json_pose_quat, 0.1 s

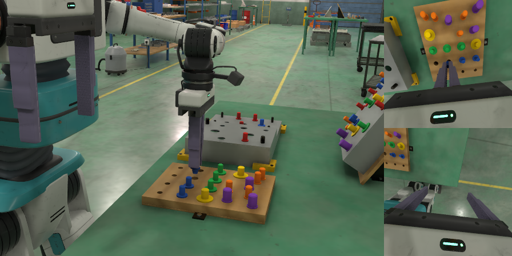R 289 -309 244, 0 0 -100, 0 -100 0, 128. L 385 62 60, 0 0 -100, 0 -100 0, 7. Base. Camera 618 -824 413, -25 92 -29, 96 27 3
{"right": {"position": [0.289, -0.309, 0.244], "rotation": [0.000, -1.000, 0.000, 0.000], "gripper": 0.128}, "left": {"position": [0.385, 0.062, 0.060], "rotation": [0.002, 1.000, 0.001, 0.000], "gripper": 0.007}, "base": [0.000, 0.000, 0.000]}

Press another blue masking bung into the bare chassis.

{"left": {"position": [0.385, 0.092, 0.089], "rotation": [0.000, 1.000, 0.003, -0.001], "gripper": 0.000}}
